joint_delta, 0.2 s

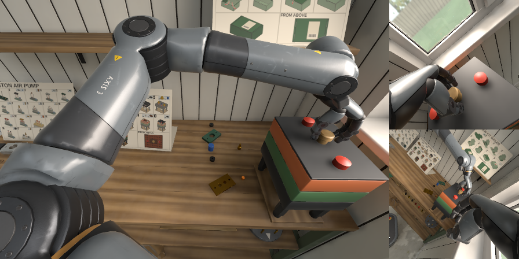R joints -35 77 91 137 132 -94 3, 290 -320 439, 0 0 -100, 77 64 1, 24, tips 16 26 124, 25 67 124, 6 67 125, -13 40 66. L joints 107 42 -86 95 103 -48 14, 575 -116 313, 0 1 -100, -47 88 1, 43, tips 17 -17 124, 26 -76 124, 6 -76 125, -13 -40 66. Torso joints 706. Base. Head 30 42. Camera 122 42 618, 64 37 -67, 50 -87 0

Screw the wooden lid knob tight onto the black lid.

R500502501499500500501499t500499500i500501500m500500500r500500500 L586499396566348512877500t500500500i500501500m500500500r500500500 B500500500
